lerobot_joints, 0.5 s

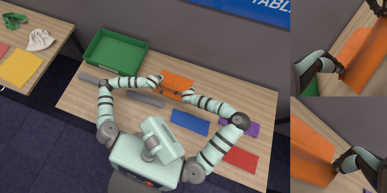R joints 126 51 -115 111 86 -75 132, 564 -112 80, 1 -1 -100, 97 -26 1, 0, tips 13 31 105, 18 41 105, 4 41 105. L joints 77 51 -52 112 79 -99 89, 567 100 81, 1 0 -100, -98 21 -1, 0, tips 11 -35 106, 18 -40 105, 2 -42 106. Torso joints 154. Base. Camera 83 13 1122, 32 13 -94, 38 -93 0
{"right_j1.pos": 126.2, "right_j2.pos": 50.6, "right_j3.pos": -114.6, "right_j4.pos": 111.2, "right_j5.pos": 86.5, "right_j6.pos": -75.0, "right_j7.pos": 132.0, "right_grip.pos": 0, "right_thumb_x.pos": 12.8, "right_thumb_y.pos": 31.2, "right_thumb_z.pos": 105.2, "right_index_x.pos": 18.2, "right_index_y.pos": 40.9, "right_index_z.pos": 105.1, "right_middle_x.pos": 4.1, "right_middle_y.pos": 40.9, "right_middle_z.pos": 105.3, "left_j1.pos": 76.6, "left_j2.pos": 51.3, "left_j3.pos": -52.2, "left_j4.pos": 111.7, "left_j5.pos": 78.6, "left_j6.pos": -98.7, "left_j7.pos": 89.4, "left_grip.pos": 0, "left_thumb_x.pos": 10.5, "left_thumb_y.pos": -34.6, "left_thumb_z.pos": 105.6, "left_index_x.pos": 17.6, "left_index_y.pos": -40.4, "left_index_z.pos": 104.9, "left_middle_x.pos": 1.9, "left_middle_y.pos": -41.6, "left_middle_z.pos": 105.9, "t1.pos": 153.9, "forward.pos": 0.0, "left.pos": 0.0, "turn_left.pos": 0.0}

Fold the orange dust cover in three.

{"right_j1.pos": 130.6, "right_j2.pos": 54.7, "right_j3.pos": -113.4, "right_j4.pos": 117.8, "right_j5.pos": 95.9, "right_j6.pos": -76.3, "right_j7.pos": 130.0, "right_grip.pos": 1, "right_thumb_x.pos": 14.3, "right_thumb_y.pos": 51.4, "right_thumb_z.pos": 97.3, "right_index_x.pos": 16.0, "right_index_y.pos": 27.8, "right_index_z.pos": 99.1, "right_middle_x.pos": 3.5, "right_middle_y.pos": 36.3, "right_middle_z.pos": 102.8, "left_j1.pos": 81.0, "left_j2.pos": 54.5, "left_j3.pos": -53.6, "left_j4.pos": 118.0, "left_j5.pos": 91.5, "left_j6.pos": -106.1, "left_j7.pos": 97.7, "left_grip.pos": 1, "left_thumb_x.pos": 15.1, "left_thumb_y.pos": -57.6, "left_thumb_z.pos": 97.3, "left_index_x.pos": 16.2, "left_index_y.pos": -28.0, "left_index_z.pos": 99.1, "left_middle_x.pos": 3.7, "left_middle_y.pos": -34.0, "left_middle_z.pos": 102.1, "t1.pos": 153.9, "forward.pos": 0.0, "left.pos": 0.2, "turn_left.pos": 0.0}
